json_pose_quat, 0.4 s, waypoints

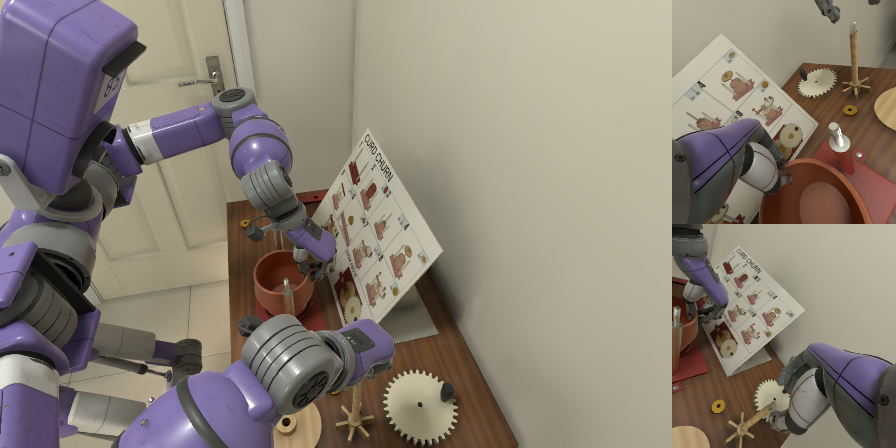R 519 -313 200, 5 3 -100, 86 50 6, 36, tips 15 21 124, 24 72 125, 6 72 125, -10 41 66. L 486 -55 120, -18 9 -98, -92 33 20, 0, tips 14 -42 124, 16 -57 124, 5 -56 125, -12 -48 120. Base. Camera 431 -579 740, 15 72 -68, 98 -21 0
{"right": {"position": [0.519, -0.313, 0.200], "rotation": [0.016, 0.499, 0.866, 0.026], "gripper": 0.036, "thumb": [0.015, 0.021, 0.124], "index": [0.024, 0.072, 0.125], "middle": [0.006, 0.072, 0.125], "ring": [-0.010, 0.041, 0.066]}, "left": {"position": [0.486, -0.055, 0.120], "rotation": [0.048, 0.573, -0.813, -0.090], "gripper": 0.000, "thumb": [0.014, -0.042, 0.124], "index": [0.016, -0.057, 0.124], "middle": [0.005, -0.056, 0.125], "ring": [-0.012, -0.048, 0.120]}, "base": [0.000, 0.000, 0.000]}

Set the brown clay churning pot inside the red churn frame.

{"right": {"position": [0.518, -0.313, 0.199], "index": [0.023, 0.071, 0.125], "ring": [-0.010, 0.040, 0.066]}, "left": {"position": [0.487, -0.054, 0.101], "rotation": [0.045, 0.573, -0.813, -0.098], "thumb": [0.020, -0.072, 0.108], "index": [0.020, -0.036, 0.115], "middle": [0.005, -0.049, 0.121], "ring": [-0.012, -0.049, 0.120]}}
